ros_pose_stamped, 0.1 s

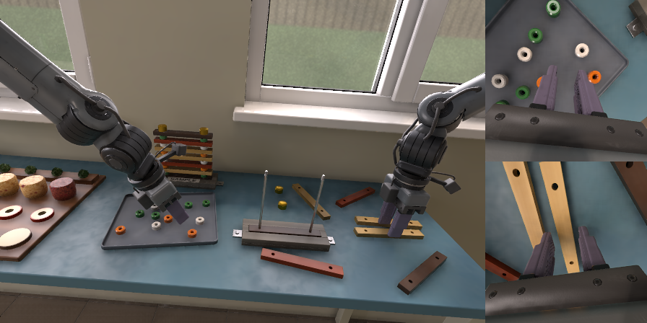R 313 -263 32, 0 0 -100, -100 -5 0, 36. L 285 257 43, 29 -33 -90, -74 -67 0, 27. Base. Camera -188 110 429, 89 0 -45, 4 -100 6
right_pose: {position: {x: 0.3129, y: -0.2635, z: 0.0315}, orientation: {x: -0.724, y: 0.690, z: 0.000, w: 0.000}}
right_gripper: {position: 0.0364}
left_pose: {position: {x: 0.2850, y: 0.2565, z: 0.0435}, orientation: {x: 0.890, y: -0.397, z: 0.204, w: 0.092}}
left_gripper: {position: 0.0272}
base: {forward: 0.0000, left: 0.0000, turn_left: 0.000}

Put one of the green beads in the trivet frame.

right_pose: {position: {x: 0.3139, y: -0.2634, z: 0.0318}, orientation: {x: -0.724, y: 0.690, z: 0.000, w: 0.001}}
left_pose: {position: {x: 0.3161, y: 0.2541, z: 0.0488}, orientation: {x: 0.862, y: -0.455, z: 0.198, w: 0.105}}
left_gripper: {position: 0.0285}
base: {forward: 0.0000, left: 0.0001, turn_left: 0.000}
